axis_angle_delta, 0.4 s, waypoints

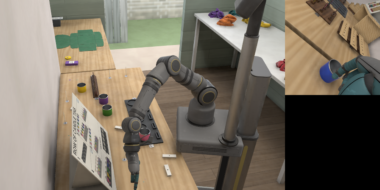R 340 441 89, -1 0 -100, -12 99 0, 47, tips 13 -1 104, 13 79 106, 5 37 62. Base. Camera 240 1217 971, 8 -84 -53, -99 -10 1

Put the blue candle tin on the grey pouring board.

position: 0.0 10.2 -1.7; rotation: 0.04 -0.16 -0.99 3.3; gripper: 4.7; thumb: 0.0 0.0 0.0; index: 0.0 0.0 0.0; middle: 0.0 0.0 0.0
